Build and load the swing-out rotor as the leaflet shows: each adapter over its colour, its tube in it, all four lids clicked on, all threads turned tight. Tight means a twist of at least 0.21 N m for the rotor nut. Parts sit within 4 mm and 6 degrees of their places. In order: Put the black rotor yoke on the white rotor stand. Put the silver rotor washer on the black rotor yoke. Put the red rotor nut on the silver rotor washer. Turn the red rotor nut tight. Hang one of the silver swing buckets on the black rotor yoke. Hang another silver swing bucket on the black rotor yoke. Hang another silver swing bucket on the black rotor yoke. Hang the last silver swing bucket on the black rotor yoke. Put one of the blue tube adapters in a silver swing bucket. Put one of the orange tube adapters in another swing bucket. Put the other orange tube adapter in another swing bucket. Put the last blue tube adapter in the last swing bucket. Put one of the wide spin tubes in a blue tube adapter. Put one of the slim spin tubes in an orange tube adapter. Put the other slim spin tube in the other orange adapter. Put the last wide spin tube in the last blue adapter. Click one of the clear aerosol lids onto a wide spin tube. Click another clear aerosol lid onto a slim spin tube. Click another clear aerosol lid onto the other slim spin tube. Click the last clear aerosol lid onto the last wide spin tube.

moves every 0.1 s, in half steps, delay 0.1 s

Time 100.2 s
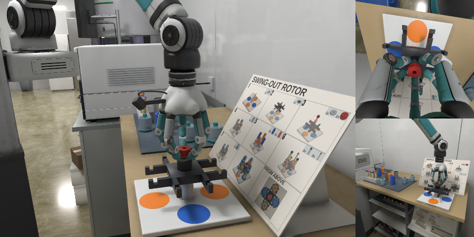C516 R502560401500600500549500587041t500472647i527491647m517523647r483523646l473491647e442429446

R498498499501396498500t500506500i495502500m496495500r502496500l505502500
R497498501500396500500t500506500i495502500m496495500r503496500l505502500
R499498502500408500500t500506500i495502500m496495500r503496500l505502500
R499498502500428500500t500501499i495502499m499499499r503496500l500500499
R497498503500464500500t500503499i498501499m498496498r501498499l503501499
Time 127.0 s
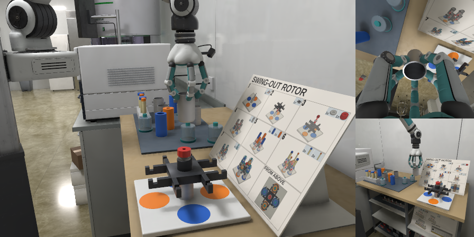C516 R505539456500600501465501406047t500468646i530490646m518526646r481525646l470490646e433408477

R500490392498494499500
R500490392498496499500
R500490392498496499500
R500490392498494499500
R499490393500494500500
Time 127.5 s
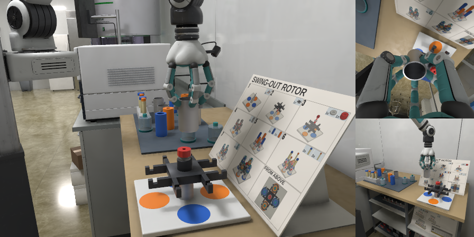C516 R506537426500600501469501405047t500468646i530490646m518526646r481525646l470490646e434412464

R499490393500494500500
R499492393498494499500
R499494393498496499500
R499500393498496499500
R499510398498494499500
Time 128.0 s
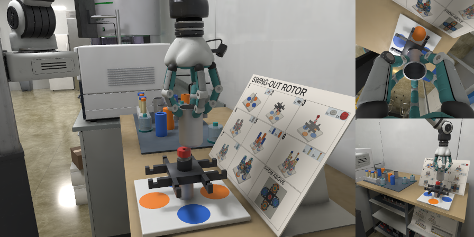C516 R506536396500600501474501403047t500468646i530490646m518526646r481525646l470490646e436421450

R499536428
R498558462
R498558488
R498544499
R498522504
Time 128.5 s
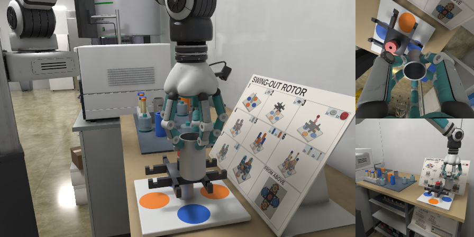C516 R506548382500600501477501403047t500468646i530490646m518526646r481525646l470490646e440433440

R498506504
hold
hold
Ri479505490r513483491l521506491
hold
R497496503
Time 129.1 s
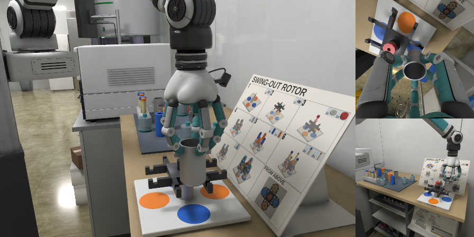C516 R506550382500600501477501403047t500468646i530490646m518526646r481525646l470490646e440435439

R498496506
hold
hold
hold
R498502499502496501500
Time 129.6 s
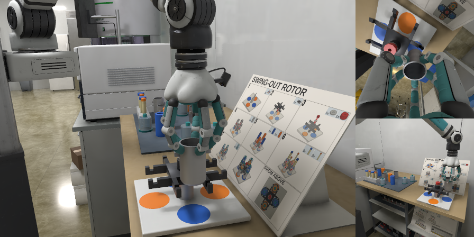C516 R506550382500600501477501403047t500468646i530490646m518526646r482526646l470491646e440434440

R498504499502494501500
R498504499
R497502501
R497506501
R499508502
